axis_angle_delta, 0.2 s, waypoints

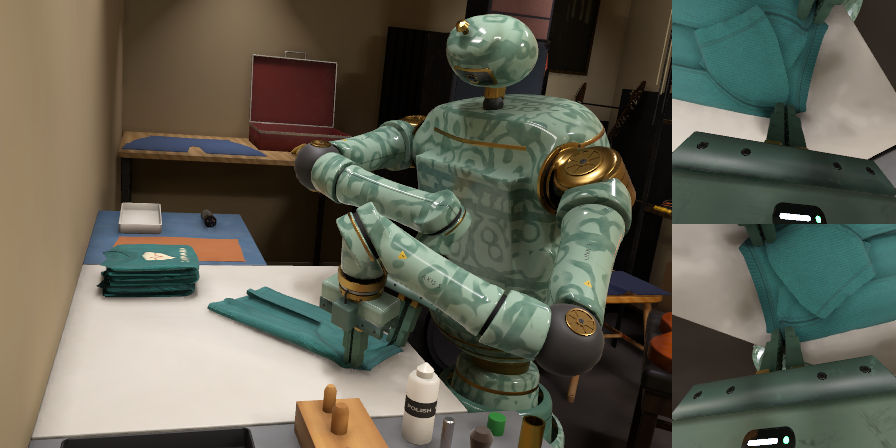R 368 126 16, 24 -5 -97, 39 -91 14, 6. L 476 169 17, -13 -20 -97, -39 91 -13, 2. Base. Camera 975 939 443, -49 -84 -24, -87 48 9

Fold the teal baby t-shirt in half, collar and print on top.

right position: 0.0 0.0 0.0; rotation: 0.04 1.00 -0.09 0.4; gripper: 0.5
left position: 0.0 0.0 -0.1; rotation: -0.29 -0.95 -0.06 0.1; gripper: 0.0
